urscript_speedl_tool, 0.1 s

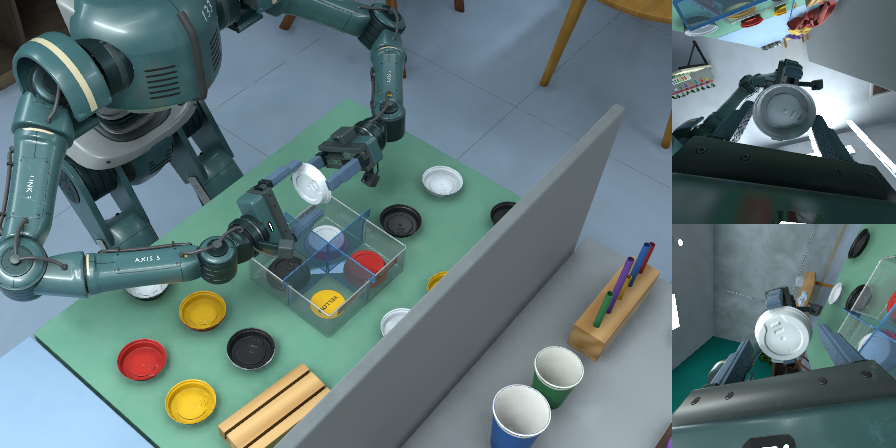R -22 1085 1037, 65 0 76, 37 87 -32, 91. L -4 1083 1061, -65 0 -76, 66 -50 -56, 82. Base. Camera 2072, 2 75 66, 100 -3 0

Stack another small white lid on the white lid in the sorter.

speedl(in_tool([0.003, 0.002, 0.031, 0.00, 0.00, 0.00]), a=5) # right
rq_move(43) # right
speedl(in_tool([0.000, 0.000, 0.000, 0.00, 0.00, 0.00]), a=5) # left
rq_move(67) # left
set_base([0.000, 0.000, 0.00])
